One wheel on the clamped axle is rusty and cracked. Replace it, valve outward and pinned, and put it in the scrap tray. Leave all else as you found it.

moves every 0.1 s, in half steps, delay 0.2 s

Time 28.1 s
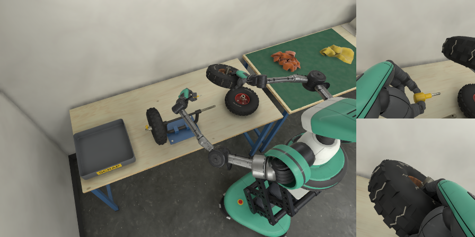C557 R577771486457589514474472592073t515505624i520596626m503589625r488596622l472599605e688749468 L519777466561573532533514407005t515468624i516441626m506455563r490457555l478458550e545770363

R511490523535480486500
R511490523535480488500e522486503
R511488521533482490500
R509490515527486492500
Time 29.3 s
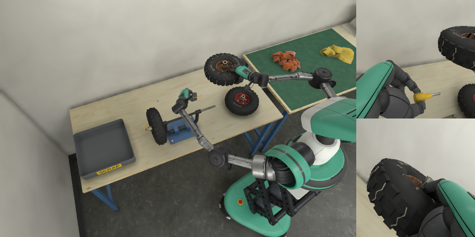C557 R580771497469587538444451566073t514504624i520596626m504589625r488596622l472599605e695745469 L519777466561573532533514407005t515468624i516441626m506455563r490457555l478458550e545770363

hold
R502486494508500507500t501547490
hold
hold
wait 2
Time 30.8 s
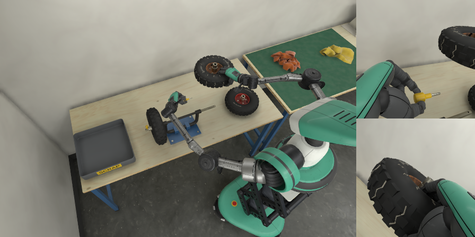C557 R561771492466587537442450565073t518504624i520596626m504588626r488595622l472597606e679746468 L501777459559573534536514408005t515468624i516441626m506455563r490457555l478458550e532770358

B523552516
Rl500501500 B525556517
B527560519
B528563520
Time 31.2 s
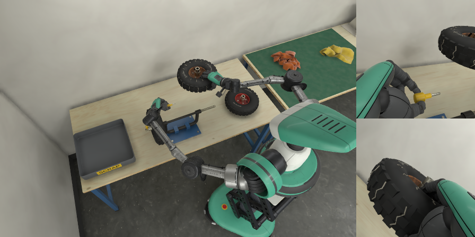C557 R537771485465587535440450562073t517504624i520596626m504589626r488596622l472598606e654746465 L478777450558573536539514409005t515468624i516441626m506455563r490457555l478458550e511770349

Rl500497501 B529565521
B530567521
L502496496502500500500 B530568521
B530568521
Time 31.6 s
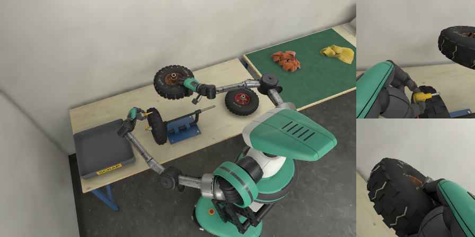C557 R501771473463587533436450559073t516504624i520596626m504589626r488596621l472598606e619746460 L445777434556573539544514411005t515468624i516441626m506455563r490457555l478458550e484770336

B531569522
B531569522
L502498496 B530567521
B529565520
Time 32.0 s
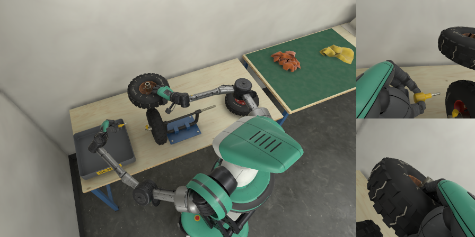C557 R459771455461587531432450554073t517504624i520595626m504588626r488596622l472597606e582746452 L405777413553573544551514415005t515468624i516441626m506455563r490457555l478458550e455770319

B528563520
B526560519
B525556518
B524553517
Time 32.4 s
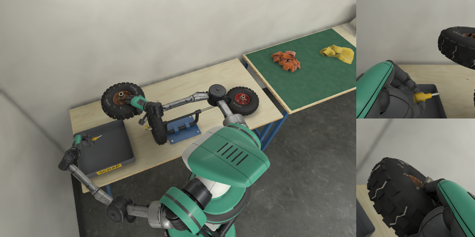C557 R424771437459587528429450550073t517504624i520595626m504588626r488596622l472597606e547746442 L372777392550572547556514418005t515468624i516441626m506455563r490457555l478458550e428770302

B522548515
B520543513
Rt497547490i500479501r499495500l500498501 B517538512
B515533511
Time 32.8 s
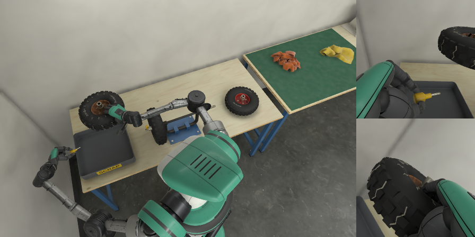C557 R397771422458587526426450546073t517504624i520595626m504588626r488596622l472597606e518746432 L348777374548572549559514421005t515468624i516441626m506455563r490457555l478458550e407770286

B512527509
B510522507
Rl500499500 B507515505
B504509503
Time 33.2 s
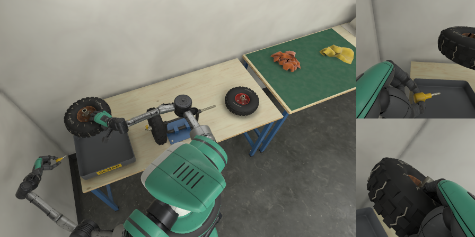C557 R382771413457587525425450544073t516504624i520595626m504589626r488596622l472597606e501746425 L335777364547572551562514423005t515468624i516441626m506455563r490457555l478458550e394770276

hold
Rl500498501
hold
hold
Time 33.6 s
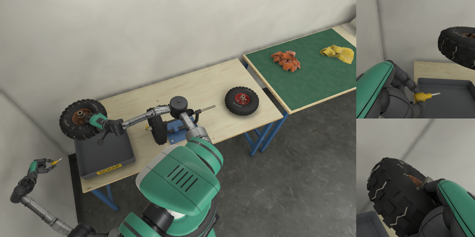C557 R377771409457587525425450543073t516504624i520595626m504589626r488596621l472598606e495746423 L330777360546572551562514423005t515468624i516441626m506455563r490457555l478458550e390770272

hold
hold
Rl500499500
hold
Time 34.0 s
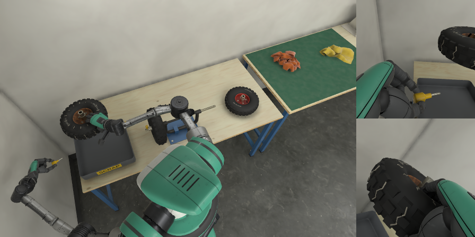C557 R378771410457587525425450544073t516504624i520595626m504589626r488596621l472598606e496746423 L330777360546573551562514423005t515468624i516441626m506455563r490457555l478458550e390770272

hold
R506500496
R504514496l499498501
R504534496
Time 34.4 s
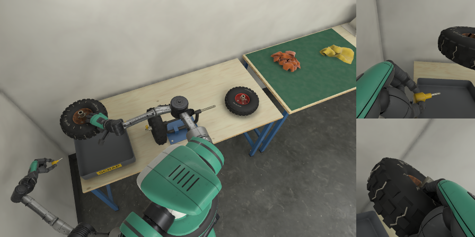C557 R377771410457587525425450544073t516504624i520595626m504589626r488596621l473598606e495746423 L330777360546573551562514423005t515468624i516441626m506455563r490457555l478458550e390770272

R504548496
R506568494e502532498
R508584495e500538496
R508596495e500546494
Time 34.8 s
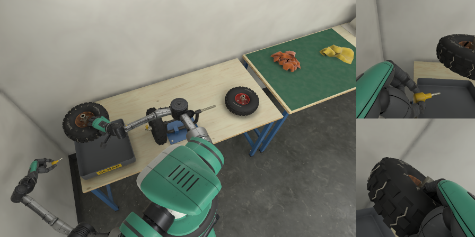C557 R378781409457587525425450544073t516504624i520595626m504589626r488596621l472598606e496750423 L330777360546573551562514423005t515468624i516441626m506455563r490457555l478458550e390770272

R508602495
R506604496
R506604496
R506606494e493550480
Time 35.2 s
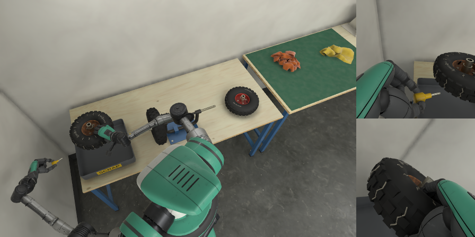C557 R379803409457587524425450544073t516504624i520595626m504589626r488596621l472598606e496759421 L330777360546573551562514423005t515468624i516441626m506455563r490457555l478458550e390771272

R506604494506500506500e489548477
R506600496
R506598498
R504586498
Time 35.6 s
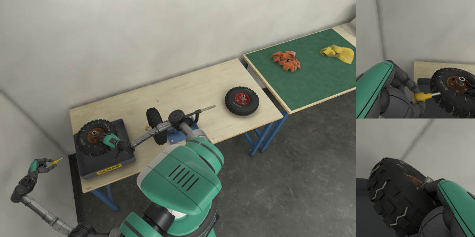C557 R379828408457587525425450544073t516504624i520595626m504589626r488596621l472598606e494769417 L330777360546573551562514423005t515468624i516441626m506455563r490457555l478458550e390770272

R504574498
R504560498e486530473
R502546498e485520477
R500526498e491518481
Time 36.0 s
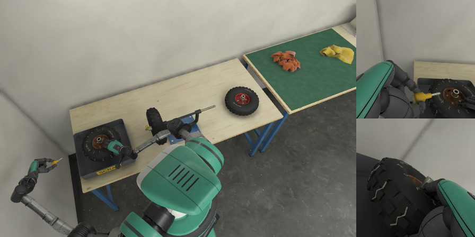C557 R379848408457587524425451544073t516504624i520595626m504589626r488596621l472598606e493780411 L330777360546573551562514423005t515468624i516441626m506455563r490457555l478458550e390770272

R504514498t499548490i501480501m501489498r500494501l500499500e497516488
R504504500e501510492
R504498500e500508494
R502494496r499496500e500506496
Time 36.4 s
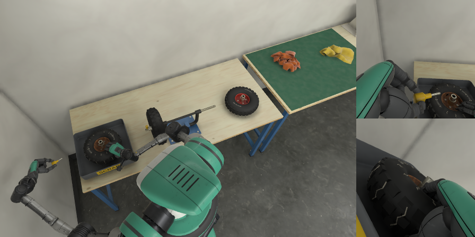C557 R379855408457587525425450544073t516504624i520595626m504589626r488596622l472598606e490783407 L330777360546573551562514423005t515468624i516441626m506455563r490457555l478458550e390770272

Re502504500
hold
hold
R502496500500500500500t498537495i501485502m500492499
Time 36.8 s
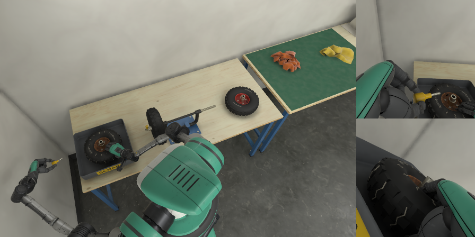C557 R379856408456587525425450544073t516504624i520595626m504589626r488596622l473598606e490784406 L330777360546573551562514423005t515468624i516441626m506455563r490457555l478458550e390770272

R502494498t499513500i500495501m500497500r500499500l500499500
Rt500499500i500501500m500501500r500501500l500501500
R504496498i500501500m500502500r500502500
Rt500500499i500502500m500503500r500503500l499503499
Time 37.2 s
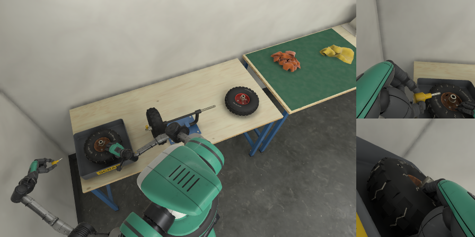C557 R379856408458587524425451544074t516503624i520596626m504589626r488596622l473597606e490784406 L331777360546573551562514423005t515468624i516441626m506455563r490457555l478458550e390770272

Rt500501500i500503500m500503500r500503500l499504498
Rt500498500i500505500m500505500r500506500l499506497
R500496500t499491500i500507499m500510500r500507500l499506497
R502488498500500498500r499507500
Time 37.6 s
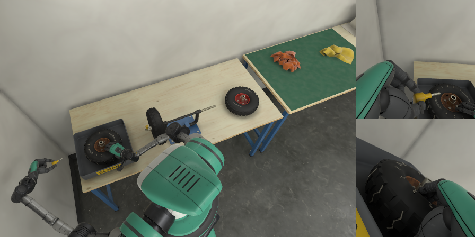C557 R379856408456586525425450544083t516497624i520599626m504592626r488599622l473600605e490784406 L331777360546573551562514423005t515468624i516441626m506455563r490457555l478458550e390770272

R508476495t499495500i501503499
R514452493t500501500r500501500l500499501
R517430491t500503501i501501500r500498500l500498501
R517408491i500499500r500496500l500497502
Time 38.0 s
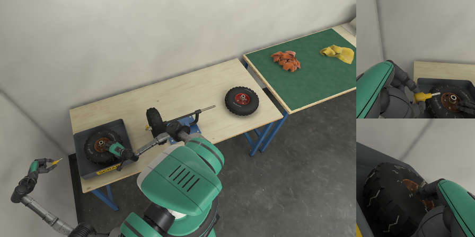C557 R380852407457587525425450544096t515489623i521604625m504601626r487607622l472605602e491783408 L330777360546573551562514423005t515468624i516441626m506455563r490457555l478458550e390770272

R512394493r500496500e522452537
R506388496i500498500r500497500e516446535
R502386498e510446529
R502386498e508448525
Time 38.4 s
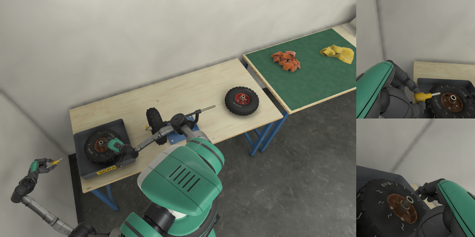C557 R383831406457586525425450544095t515492624i521602625m504601626r488603622l472602604e496776415 L331777360546573551562515423005t515468624i516441626m506455563r490457555l478458550e390770272

R500382500e509446523
R500384498e505448518
R500384500e503448514
R500384500500500500500e503448512
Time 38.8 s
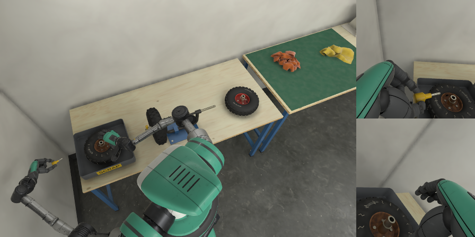C557 R383807406457587525425450543094t515492624i521601625m504601626r488602622l472601604e498764421 L331777360546572551562514423005t515468624i516441626m506455563r490457555l478458550e390770272

R500388500e499450508
R502410498e502460506
R502434498e498470502
R500464500
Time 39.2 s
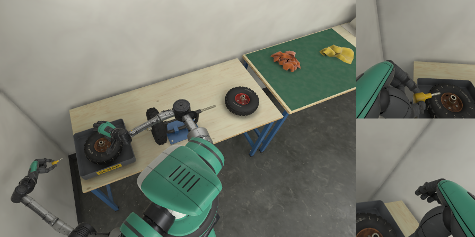C557 R383787406457587525425450543094t515492624i521602625m504601626r488602622l472601604e499754423 L331777360546573551562514423005t515468624i516441626m506455563r490457555l478458550e390770272

hold
hold
hold
hold
hold
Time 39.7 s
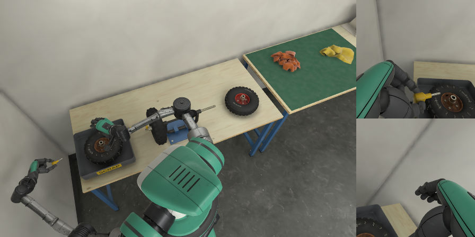C557 R383778406457587525425450543094t515492624i521602625m504601626r488602622l472601604e499750424 L331777360546573551562514423005t515468624i516441626m506455563r490457555l478458550e390770272

R500502500
hold
R500502502
hold
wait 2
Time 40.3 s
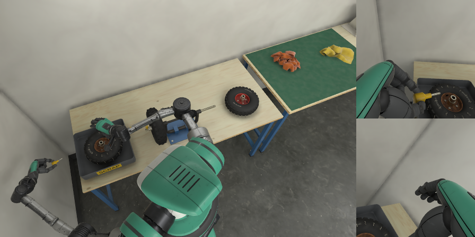C557 R383778406457587525425450543094t515492624i521602625m504601626r488602622l472601604e499750424 L331777360546573551562514423005t515468624i516441626m506455563r490457555l478458550e390770272

B499498499
B498495498
R502498500 B496491497
B494487496
B491483495
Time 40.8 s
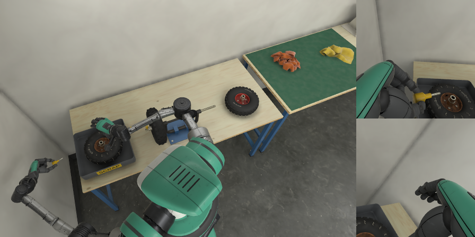C557 R384778406457587525425450544094t515492624i521602625m504601626r488602622l472601604e500750424 L331777360546572551562514423005t515468624i516441626m506455563r490457555l478458550e391770273

B490479493
B488475492
B487472491
B485469490
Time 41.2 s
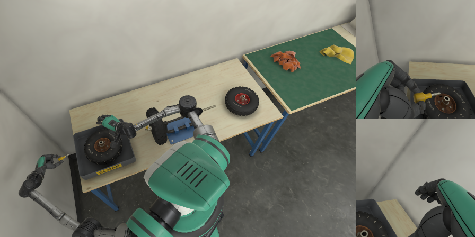C557 R392778412458587526426450545094t515492624i521602625m504601626r488602622l472601604e508750428 L339777367547572550561514422005t515468624i516441626m506455563r490457555l478458550e397770278

B484466488
B482462488
B480460487
B479457486
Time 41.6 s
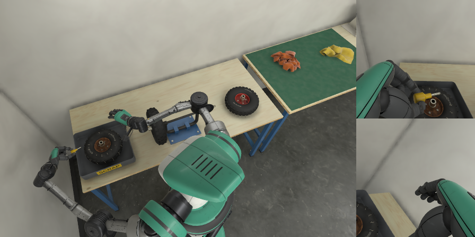C557 R408778421458587527427450547094t515492624i521602625m504601626r488602622l472601604e525750434 L353777378549572549559514420005t515468624i516441626m506455563r490457555l478458550e409770288

B478455485
B477453485
B476451484
B476450483
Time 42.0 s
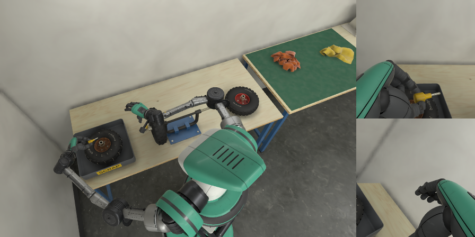C557 R428778432459587529429450549094t515492624i521602625m504601626r488602622l472601604e548750442 L371777391550572547556515418005t515468624i516441626m506455563r490457555l478458550e426770300

B475449483
B474447483
B474446482
B474447482
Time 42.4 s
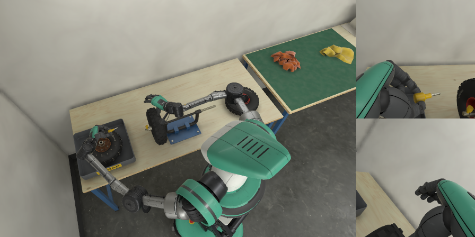C557 R458778447461587531432450553094t515492624i521602625m504601626r488602622l472601604e575750449 L400777409553573544551514415005t515468624i516441626m506455563r490457555l478458550e446770314

B474447482
B474446483
B474447483
B474448483
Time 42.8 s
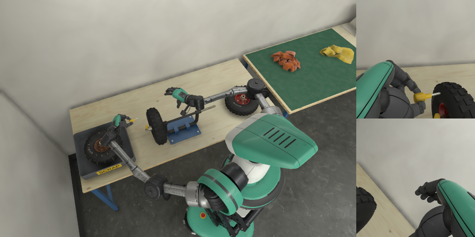C557 R488778461462587533434450557094t515492624i521602625m504601626r488602622l472601604e605750456 L428777425555573541547514413005t515468624i516441626m506455563r490457555l478458550e469770328

B475449483
B476450483
B476452484
B477453485
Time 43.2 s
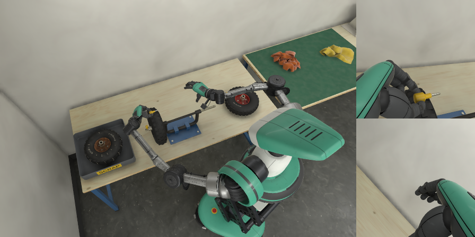C557 R514778470464587534437450560094t515492624i521602625m504601626r488602622l472601604e634750462 L452777438557573539543514411005t515468624i516441626m506455563r490457555l478458550e492770340

B479456486
B480458486
B481461487
B482464488
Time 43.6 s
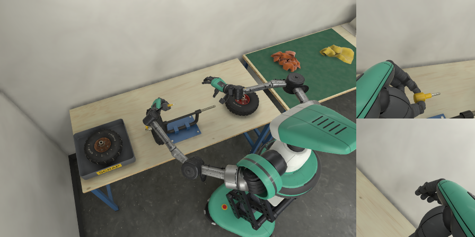C557 R545778480466587536440450563094t515492624i521602625m504601626r488602622l472601604e661750465 L482776451559573536538515409005t515468624i516441626m506455563r490457555l478458550e514770350

B484467489
B486470490
B488473491
B489477492
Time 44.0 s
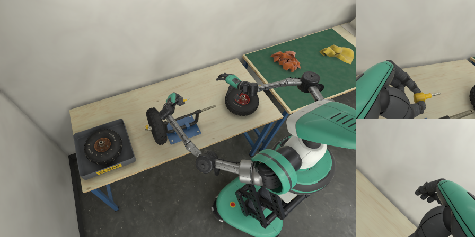C557 R567778486467587537443450565094t515492624i521602625m504601626r488602622l472601604e682750467 L502777459560573534535514407005t515468624i516441626m506455563r490457555l478458550e530770357

B490481494
B492485495
B495488496
B497492497
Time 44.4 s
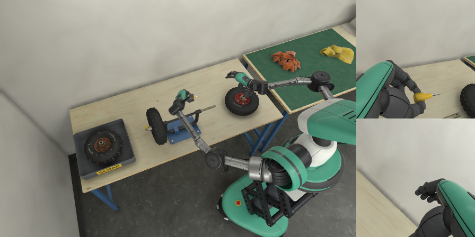C557 R581778490468587538444450566094t515492624i521602625m504601626r488602622l472601604e695750467 L516777464561573532533514407005t515468624i516441626m506455563r490457555l478458550e541770361

B498496499
hold
hold
hold
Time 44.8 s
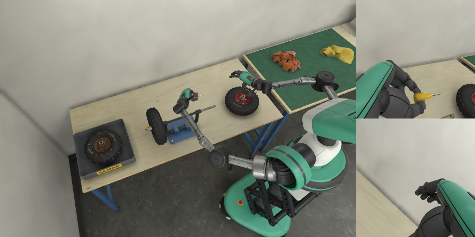C557 R586778491468587538445450567094t515492624i521602625m504601626r488602622l472601604e700750468 L520777466561573532532514406005t515468624i516441626m506455563r490457555l478458550e545770363

hold
hold
hold
hold
